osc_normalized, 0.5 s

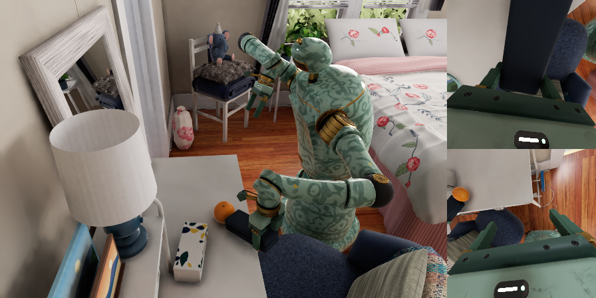R 418 4 219, 40 23 -89, 10 -97 -21, 110. L 460 539 61, -2 3 -100, -78 -63 -1, 71. Camera 644 1112 797, -8 -82 -57, -100 9 1

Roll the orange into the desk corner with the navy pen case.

[0.000, 0.000, 0.000, 0.000, 0.000, 0.000, -1.00, 0.125, -0.156, 0.003, 0.000, 0.000, 0.000, -0.12]
